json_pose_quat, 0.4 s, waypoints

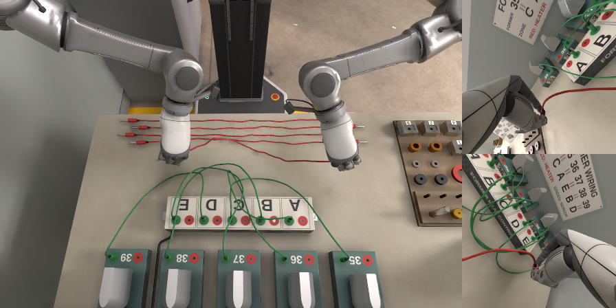R 590 -176 154, -2 -43 -90, 99 12 -8, 2, tips 16 37 134, 17 62 135, 7 48 68, -11 46 61. L 606 265 149, 0 48 -88, -99 -10 -5, 2, tips 16 -37 135, 17 -62 137, 7 -49 68, -11 -46 61. Base. Camera 888 8 844, -40 -4 -92, -1 100 -4
{"right": {"position": [0.590, -0.176, 0.154], "rotation": [0.138, 0.641, 0.735, -0.172], "gripper": 0.002, "thumb": [0.016, 0.037, 0.134], "index": [0.017, 0.062, 0.135], "middle": [0.007, 0.048, 0.068], "ring": [-0.011, 0.046, 0.061]}, "left": {"position": [0.606, 0.265, 0.149], "rotation": [0.186, -0.721, 0.646, 0.166], "gripper": 0.002, "thumb": [0.016, -0.037, 0.135], "index": [0.017, -0.062, 0.137], "middle": [0.007, -0.049, 0.068], "ring": [-0.011, -0.046, 0.061]}, "base": [0.000, 0.000, 0.000]}

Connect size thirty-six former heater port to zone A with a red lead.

{"right": {"position": [0.627, -0.087, 0.164], "rotation": [0.037, 0.629, 0.772, -0.084], "gripper": 0.000, "thumb": [0.017, 0.054, 0.128], "index": [0.020, 0.046, 0.129], "middle": [0.007, 0.048, 0.069], "ring": [-0.011, 0.046, 0.062]}, "left": {"position": [0.643, 0.257, 0.161], "rotation": [0.119, -0.752, 0.644, 0.083], "gripper": 0.000, "thumb": [0.018, -0.050, 0.131], "index": [0.019, -0.049, 0.133], "middle": [0.007, -0.049, 0.069], "ring": [-0.011, -0.046, 0.060]}, "base": [0.000, 0.000, 0.001]}
